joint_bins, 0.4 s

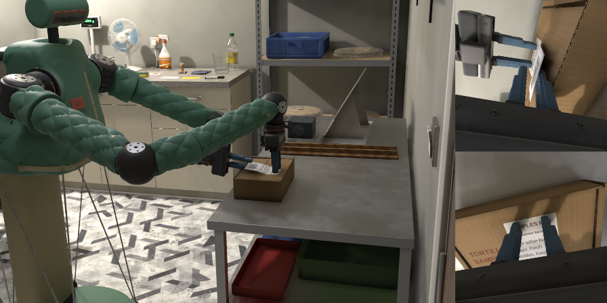R joints 74 23 -71 86 72 -100 57, 873 -28 84, 4 0 -100, 1 -100 0, 30. L joints 59 28 -82 118 -20 -87 -6, 778 -30 91, 99 0 -14, -14 0 -99, 14. Torso joints 645. Base. Camera 1244 -1705 666, -29 91 -29, 95 29 -4

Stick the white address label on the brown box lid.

128 128 128 128 128 128 128 69 128 128 128 131 128 125 127 32 128 128 128 128
